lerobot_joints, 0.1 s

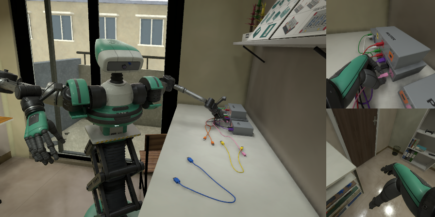R joints 63 117 -43 131 103 -47 53, 416 -336 215, 15 44 -88, 94 -34 -1, 96, tips 15 -12 123, 21 106 124, 4 106 125, -13 107 122, -28 104 102. L joints 92 136 -106 99 -145 55 -39, 91 824 37, 41 46 -79, 74 -67 0, 2, tips 16 -33 124, 16 -57 126, 7 -44 69, -10 -41 62, -21 -40 56. Torso joints 236. Base. Camera 1141 -395 568, -81 51 -29, 52 85 5
{"right_j1.pos": 62.5, "right_j2.pos": 116.8, "right_j3.pos": -43.2, "right_j4.pos": 131.2, "right_j5.pos": 102.9, "right_j6.pos": -46.8, "right_j7.pos": 53.4, "right_grip.pos": 100, "right_thumb_x.pos": 15.0, "right_thumb_y.pos": -12.0, "right_thumb_z.pos": 123.1, "right_index_x.pos": 21.1, "right_index_y.pos": 105.6, "right_index_z.pos": 124.2, "right_middle_x.pos": 4.0, "right_middle_y.pos": 106.3, "right_middle_z.pos": 125.3, "right_ring_x.pos": -12.5, "right_ring_y.pos": 106.7, "right_ring_z.pos": 121.6, "right_little_x.pos": -28.1, "right_little_y.pos": 104.4, "right_little_z.pos": 102.2, "left_j1.pos": 92.1, "left_j2.pos": 136.5, "left_j3.pos": -105.8, "left_j4.pos": 99.2, "left_j5.pos": -144.7, "left_j6.pos": 55.0, "left_j7.pos": -39.2, "left_grip.pos": 2, "left_thumb_x.pos": 15.5, "left_thumb_y.pos": -33.1, "left_thumb_z.pos": 124.5, "left_index_x.pos": 15.9, "left_index_y.pos": -56.9, "left_index_z.pos": 125.8, "left_middle_x.pos": 6.6, "left_middle_y.pos": -44.1, "left_middle_z.pos": 69.4, "left_ring_x.pos": -9.9, "left_ring_y.pos": -40.7, "left_ring_z.pos": 62.2, "left_little_x.pos": -21.1, "left_little_y.pos": -39.5, "left_little_z.pos": 56.2, "t1.pos": 235.9, "forward.pos": 0.0, "left.pos": 0.0, "turn_left.pos": 0.0}

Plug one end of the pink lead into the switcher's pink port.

{"right_j1.pos": 62.6, "right_j2.pos": 116.8, "right_j3.pos": -43.0, "right_j4.pos": 131.2, "right_j5.pos": 102.9, "right_j6.pos": -47.0, "right_j7.pos": 53.4, "right_grip.pos": 100, "right_thumb_x.pos": 14.9, "right_thumb_y.pos": -12.0, "right_thumb_z.pos": 123.1, "right_index_x.pos": 21.1, "right_index_y.pos": 105.6, "right_index_z.pos": 124.3, "right_middle_x.pos": 3.9, "right_middle_y.pos": 106.3, "right_middle_z.pos": 125.3, "right_ring_x.pos": -12.6, "right_ring_y.pos": 106.7, "right_ring_z.pos": 121.6, "right_little_x.pos": -28.2, "right_little_y.pos": 104.3, "right_little_z.pos": 102.2, "left_j1.pos": 91.9, "left_j2.pos": 136.1, "left_j3.pos": -105.7, "left_j4.pos": 98.8, "left_j5.pos": -144.5, "left_j6.pos": 54.9, "left_j7.pos": -39.2, "left_grip.pos": 0, "left_thumb_x.pos": 16.1, "left_thumb_y.pos": -36.6, "left_thumb_z.pos": 123.6, "left_index_x.pos": 16.1, "left_index_y.pos": -54.1, "left_index_z.pos": 125.0, "left_middle_x.pos": 6.6, "left_middle_y.pos": -44.1, "left_middle_z.pos": 69.4, "left_ring_x.pos": -10.0, "left_ring_y.pos": -40.7, "left_ring_z.pos": 61.5, "left_little_x.pos": -20.7, "left_little_y.pos": -39.6, "left_little_z.pos": 55.8, "t1.pos": 235.5, "forward.pos": -0.1, "left.pos": 0.1, "turn_left.pos": 0.0}
